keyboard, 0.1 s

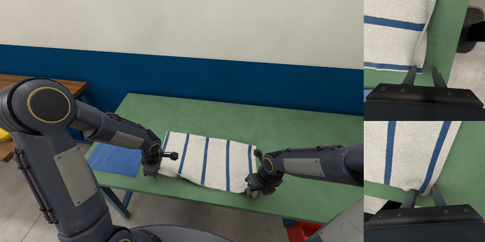R 295 657 253, 0 100 1, 98 0 18, 40. L -113 658 331, 1 100 0, -17 0 -99, 40. Base. Camera 1501, 0 71 70, 100 0 0

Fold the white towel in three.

R> d2 r10 s1 L> a2 r10
